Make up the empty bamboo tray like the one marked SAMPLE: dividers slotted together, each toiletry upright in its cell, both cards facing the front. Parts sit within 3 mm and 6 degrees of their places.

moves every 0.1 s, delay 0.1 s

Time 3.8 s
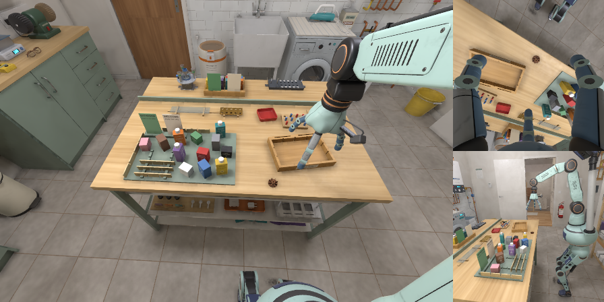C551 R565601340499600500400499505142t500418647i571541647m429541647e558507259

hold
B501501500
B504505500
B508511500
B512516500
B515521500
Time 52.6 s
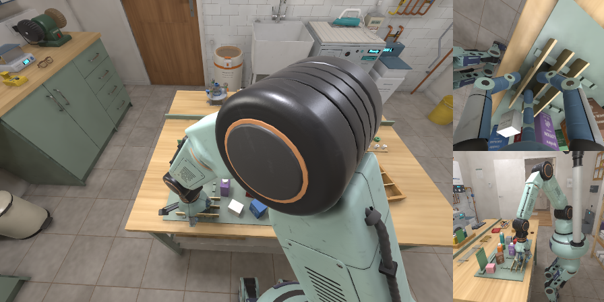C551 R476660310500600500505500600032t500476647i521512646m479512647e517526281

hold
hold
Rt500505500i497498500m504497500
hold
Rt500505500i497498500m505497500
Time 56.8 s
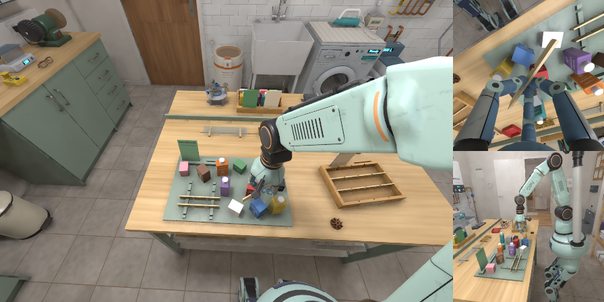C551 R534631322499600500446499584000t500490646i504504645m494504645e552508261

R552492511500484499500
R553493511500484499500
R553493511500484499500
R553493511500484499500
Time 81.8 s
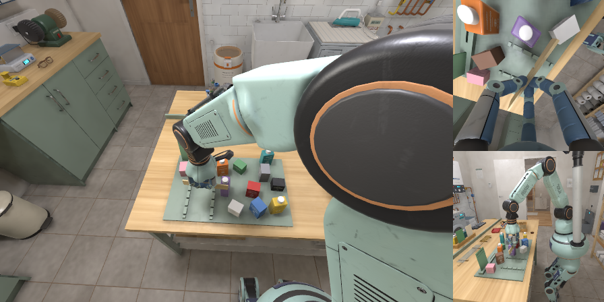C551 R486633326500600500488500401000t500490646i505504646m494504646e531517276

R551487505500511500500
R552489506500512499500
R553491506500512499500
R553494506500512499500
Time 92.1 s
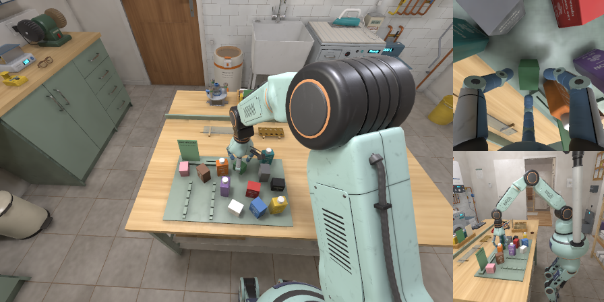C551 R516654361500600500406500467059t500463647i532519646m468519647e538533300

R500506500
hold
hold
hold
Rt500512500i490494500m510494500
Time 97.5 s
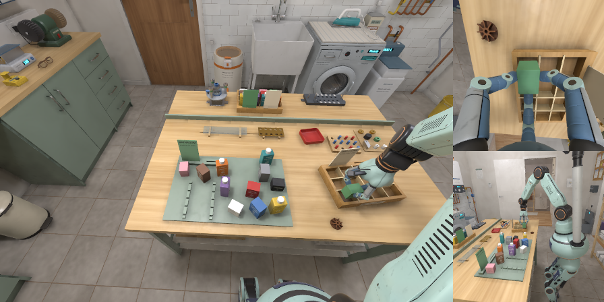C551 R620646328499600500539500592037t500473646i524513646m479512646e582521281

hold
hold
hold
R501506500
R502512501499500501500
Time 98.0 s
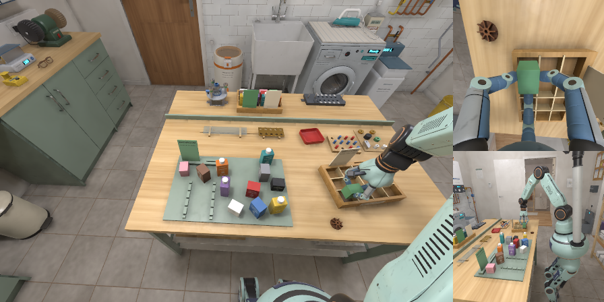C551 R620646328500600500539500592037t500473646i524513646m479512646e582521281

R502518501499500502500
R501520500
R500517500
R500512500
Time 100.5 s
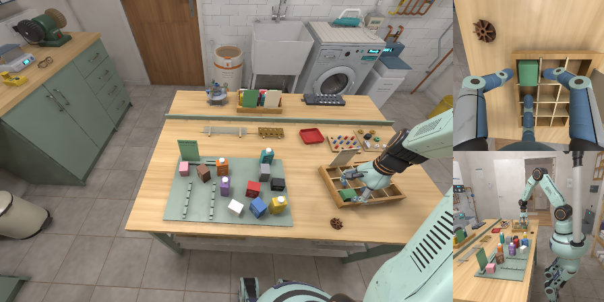C551 R620649328498600499539501592058t500463646i532518646m468518646e584523284

R465488507500497500500
R454491509500496500500
R449491510500495500500
R446490510500495500500
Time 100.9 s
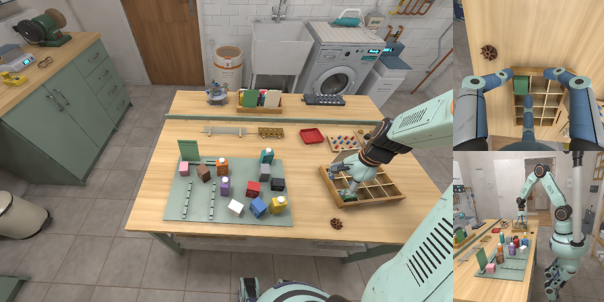C551 R604643331499600499535501594058t500463646i532519646m468518646e575518280

R445491509500495500500
R446492510500495501500
R446492510500495501500
R445493511500495501500
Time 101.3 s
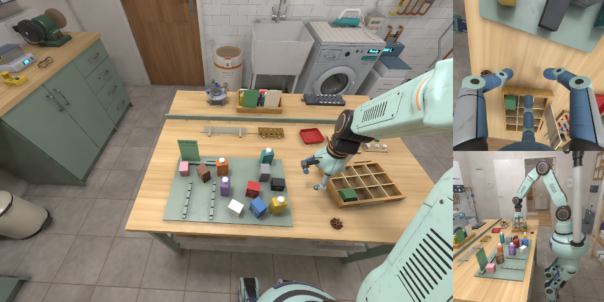C551 R580639336500600499527501596058t500463646i532519646m468518646e565515277

R446494510500496501500
R446495510500496501500
R445495511500495501500
R445496511500495501500
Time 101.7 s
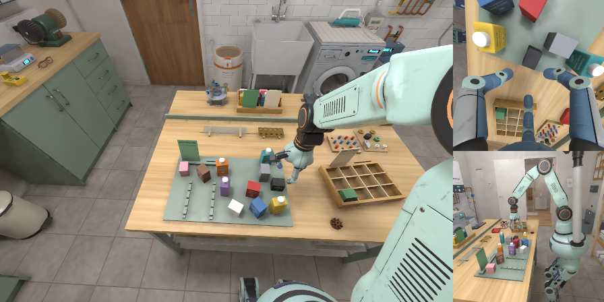C551 R556636340500600499521501598058t500463646i532519646m468518646e557514276

R445496511501495501500
R445495510501495501500
R445495510500495501500
R445496511500495500500
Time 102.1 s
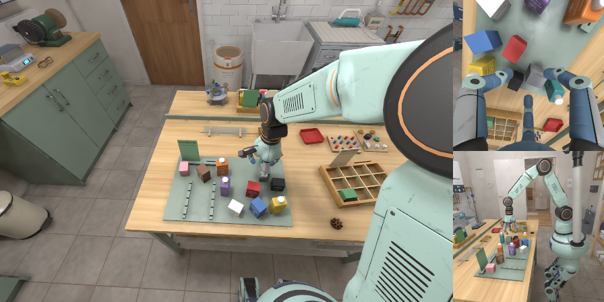C551 R532634344500600500513500599058t500463646i532519646m468518646e550515279

R444496511500495500500
R444496510500496501500
R445496510500496501500
R445495510501495501500
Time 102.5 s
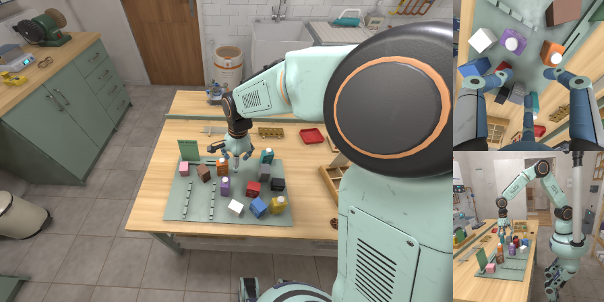C551 R508632348500600499507501600058t500463646i532519646m468518646e540519283

R445495511501495501500
R445496510500495501500
R446497510500495501500
R445497510500495500500
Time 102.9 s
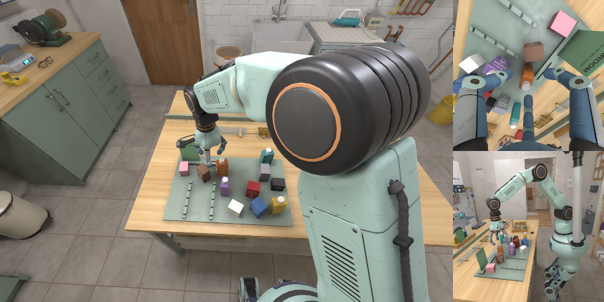C551 R484630352500600499499501600058t500463646i532519646m468518646e529526288

R447498510501495500500
R450501509501496501500
R459505508500497501500
R475512505500498501500
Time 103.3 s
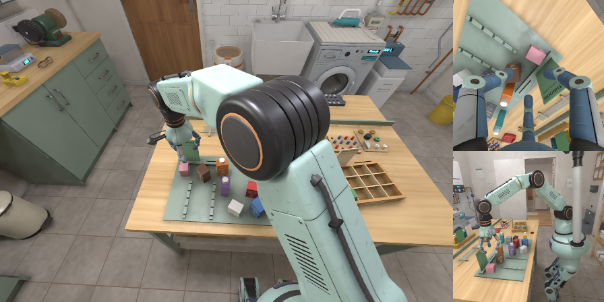C551 R462630356500600500492500600058t500463646i532519646m468518646e516536294

R489517502
R497512501
hold
hold
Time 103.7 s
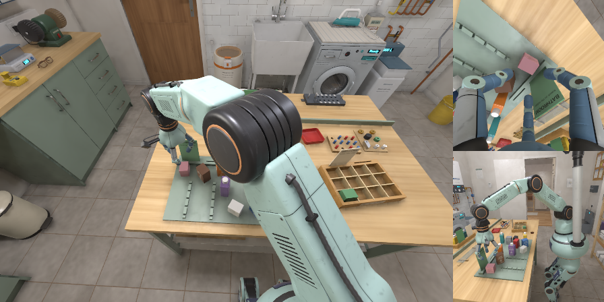C551 R457635357500600500491500600058t500463646i532519646m468518646e511543296

R501500500
hold
hold
hold
R501511499
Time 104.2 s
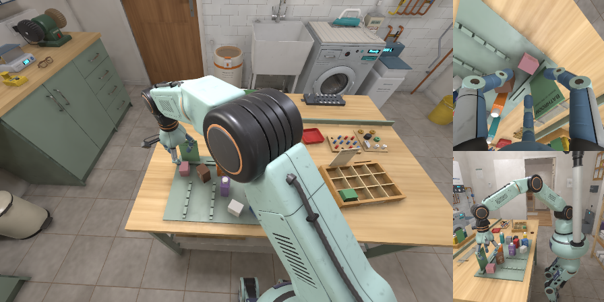C551 R457635357500600500491500600058t500463646i532519646m468518646e511542296

R502522498
R501528499
R500530500
R500530500
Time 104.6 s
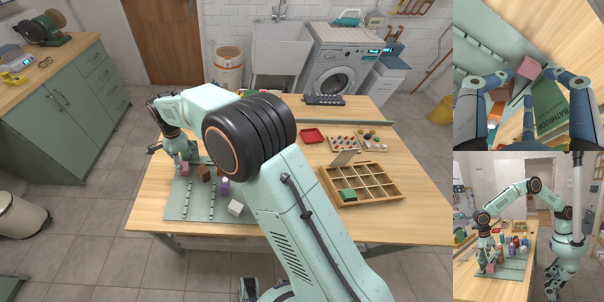C551 R457644357500600500491500600058t500463646i532519646m468518646e510545297

R500528500
R500522500
R500516500
R500508500
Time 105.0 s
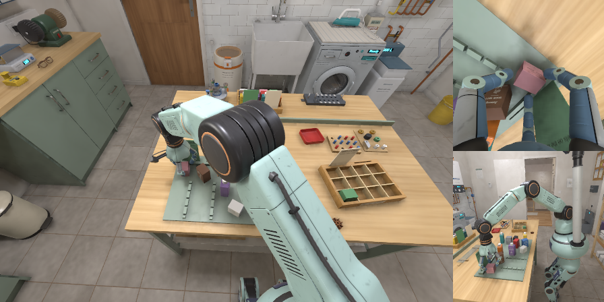C551 R457656357500600500491500600058t500463646i532519646m468518646e508550300

R500502500
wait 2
Rt500505500i495497500m504498500
Rt500511500i490494500m510495500
Rt500511500i490495500
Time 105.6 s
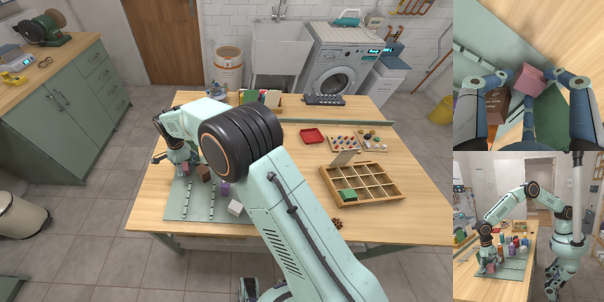C551 R457657357500600500491500600056t500464646i531518646m469518646e508551300

Rt500502499i497498499m503498499
Rt500505498i493496497m507496497
Rt500509497i488493495m512493495
Rt500510497i487493495m513493496
hold
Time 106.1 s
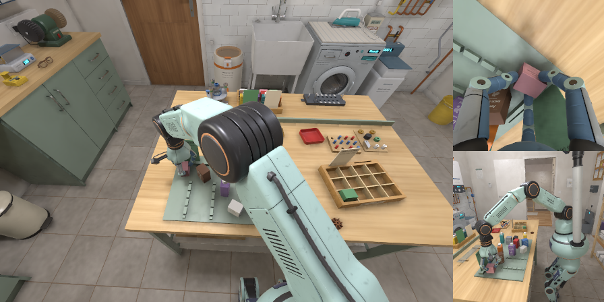C551 R457657357500600500491500600039t500473645i524513646m476514645e508551300

hold
R500493500
R500484500
R500471500
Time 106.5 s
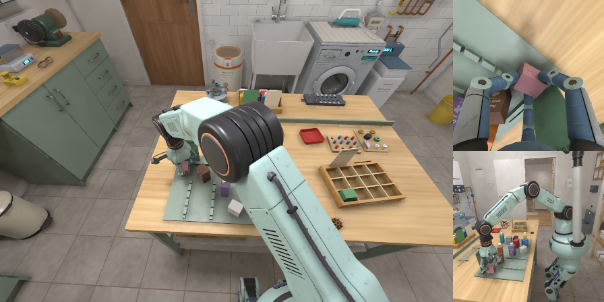C551 R457656357500600500491500600038t500473645i524513646m477513646e508550300

R500462500
R500455500
R502457499
R512466498500497499500
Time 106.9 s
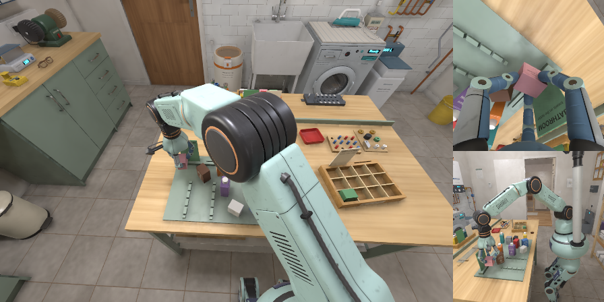C551 R457641357499600500491500600038t500473645i524513646m477513646e511544297

R525477496500493499500
R539484494500490500500
R549487493500488500500
R553489492499486500500
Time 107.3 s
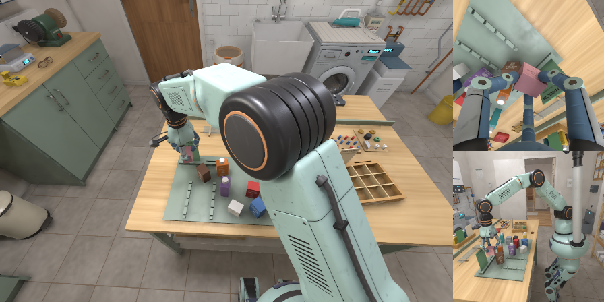C551 R467629355500600501482499598038t500473645i524513646m477513646e519534292

R552492492499486499500
R554494491500486499500m512495495
R554495491500486499500
R555498491499486499500
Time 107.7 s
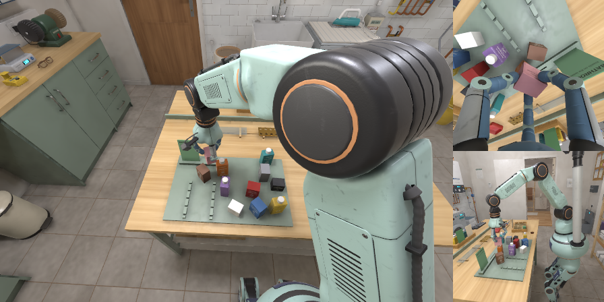C551 R490625352499600500462499593038t500473645i524513646m477513646e532523286

R553501492499486499500
R553502493500486499500
R554503492500486499500
R554503491500486499500
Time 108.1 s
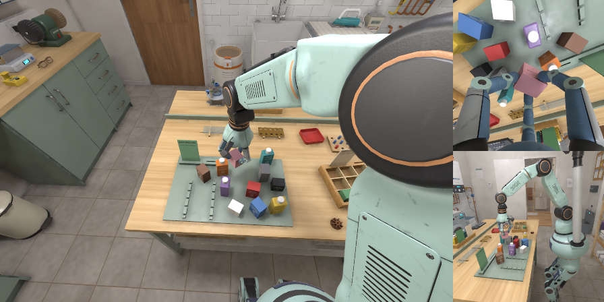C551 R514625348500600500443499582038t500473645i524513646m477513646e543517280

R554503491500486500500
R554504492499486499500
R553504492499486499500
R553503492500485499500
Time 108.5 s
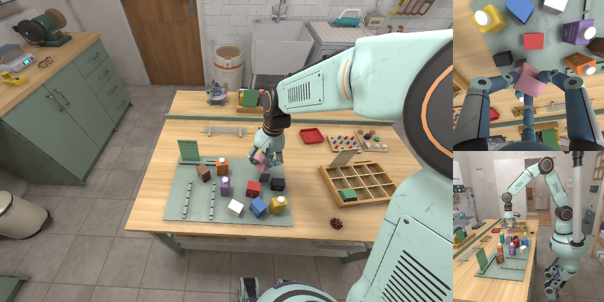C551 R538627345499600500427499569038t500473645i524513646m477513646e551513275

R554503492500485499500
R554504491500486499500
R554504491500486499500
R553503492500486499500
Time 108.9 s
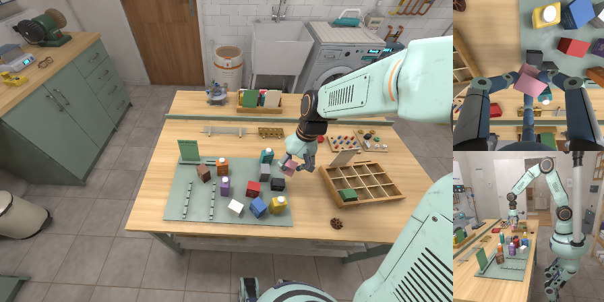C551 R561629341499600500414499551038t500473645i524513646m477513646e558512273

R554504492499486499500
R554505492499486499500
R553505492500486499500
R554506492500486499500
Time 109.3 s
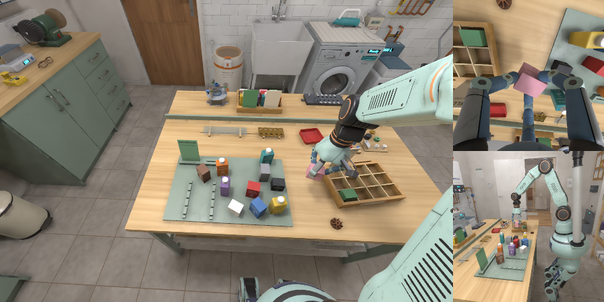C551 R585630338499600500405499532038t500473645i524513646m477513646e565513273

R554507492500486499500
R553508492500486499500
R553509492500486499500
R553510492500486499500
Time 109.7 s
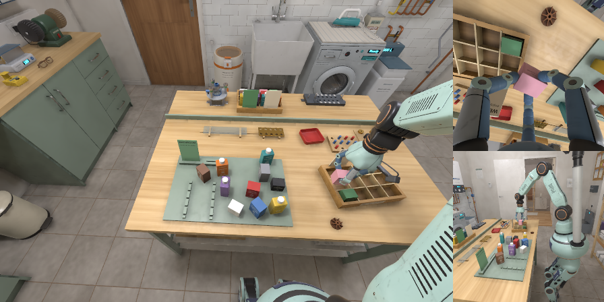C551 R608633334499600500401499512038t500473645i524513646m477513646e573516276

R551510493500486499500
R544511494500488499500
R533514495500491499500
R519519497500495499500i487495495m513496495
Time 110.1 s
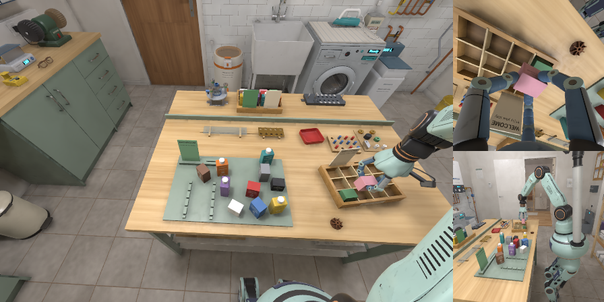C551 R630638331499600500400499492038t500473645i524513646m477513646e585521280

R507522499
R501515500
hold
hold
